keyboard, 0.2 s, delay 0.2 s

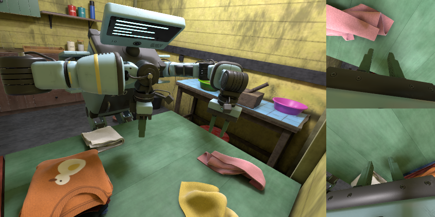R -41 313 488, 0 100 0, 18 0 -98, 37. L 252 317 539, -4 100 -1, -83 -3 56, 35. Base. Camera 1203, 5 41 91, 99 -12 0

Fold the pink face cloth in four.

L> f3 s13 e5
